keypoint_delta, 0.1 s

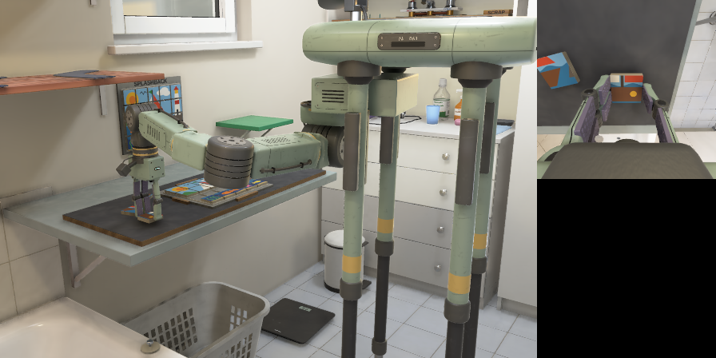R -318 441 1320, 0 100 0, 78 0 -63, 46. Base. Camera 490, 0 26 96, 100 2 0

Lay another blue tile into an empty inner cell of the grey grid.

R510481515502500491497500509 B500500500
